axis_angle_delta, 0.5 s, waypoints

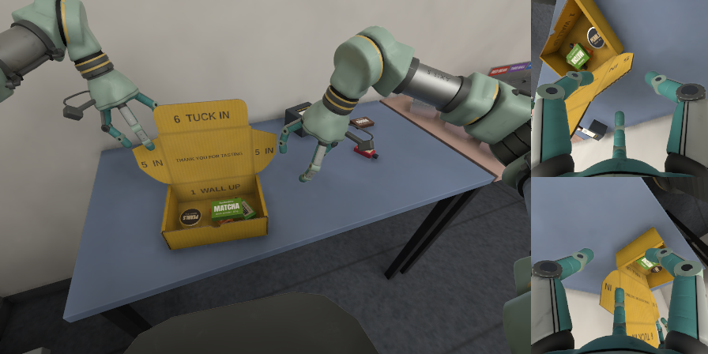R 511 -183 173, 15 29 -95, -32 92 23, 82, tips 0 -49 147, 43 24 147, -43 25 147. L 629 167 205, -9 -26 -96, 13 95 -27, 83, tips 0 49 147, 43 -25 147, -43 -25 146. Base. Camera 108 -17 523, 71 -14 -69, -19 -98 0

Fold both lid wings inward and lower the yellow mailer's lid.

right position: 7.7 -3.0 2.4; rotation: 0.04 0.71 -0.70 11.0; gripper: 8.3; thumb: 0.0 0.0 0.0; index: 0.0 0.0 0.0; middle: 0.0 0.0 0.0
left position: 0.0 0.0 0.0; gripper: 8.3; thumb: 0.0 0.0 0.0; index: 0.0 0.0 0.0; middle: 0.0 0.0 0.0
base: 0.0 0.0 0.0
